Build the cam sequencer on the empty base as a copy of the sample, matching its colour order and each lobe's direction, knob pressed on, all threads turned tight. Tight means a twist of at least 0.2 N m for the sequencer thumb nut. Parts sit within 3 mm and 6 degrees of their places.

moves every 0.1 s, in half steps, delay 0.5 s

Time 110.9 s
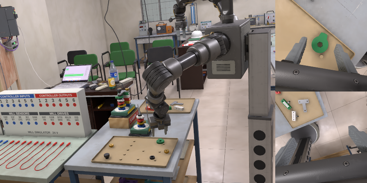C517 R579573802500600500546500589110e640499789 L514679626493590544599500515059e516578545

hold
hold
L502498501501500503467
hold
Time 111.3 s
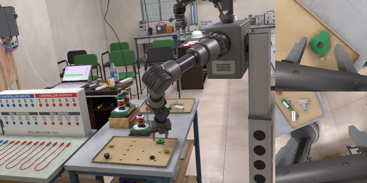C517 R579573802500600500546500589110e640499789 L514688626494590543599499515059e515584549

L501500498500500500500
hold
hold
hold
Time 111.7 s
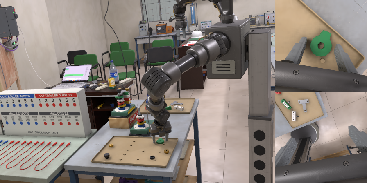C517 R579573802500600500546500589110e640499789 L514690626494590543599499515059e515584549

hold
hold
L499468502500498500500
L495436507500492500500
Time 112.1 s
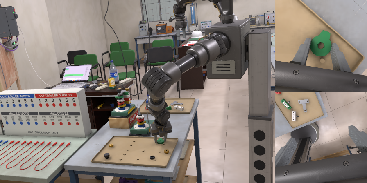C517 R579573802500600500546500589110e640499789 L514690626493590543599500515041e515584549

L485420524500474500500
L475422543500456500500e474466526
L467434556498442499500e453474554
L464448558498438499500e443480582
L464454558498436499500e435476609
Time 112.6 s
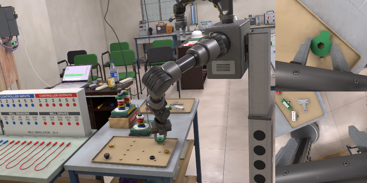C517 R579573802500600500546500589110e640499789 L514683626492590543598500518041e516581546

L465456555500438500500e434458633
L467456556500438500500e437446656
L469458552497440501500
L466456553497438501500
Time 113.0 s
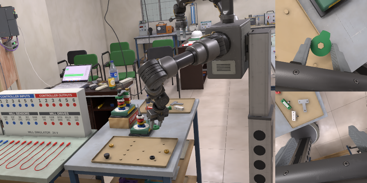C517 R579573802500600500546500589110e640499789 L508668637477590537584500554041e508575556

L466456553497434501500
L468460554497434501500
L471464553498434499500e516436638
L471472551498436499500e523444623
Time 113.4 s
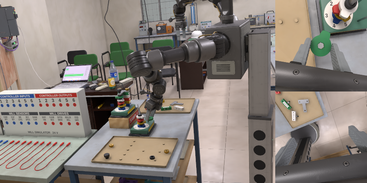C517 R579573802500600500546500589110e640499789 L501659648463590524552499586041e496565586

L475480548498442499500e525466598
L480492541500452500500e527476584
L484502532500462500500e521488562
L489504519500474500500
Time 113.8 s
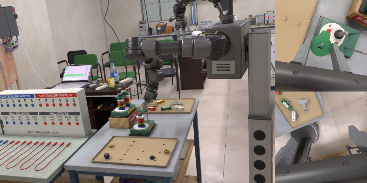C517 R579573802500600500546500589110e640499789 L494650660457590503506499600041e496552618

L493504510500486500500
L498502506502494501500
hold
L500500500500500500500
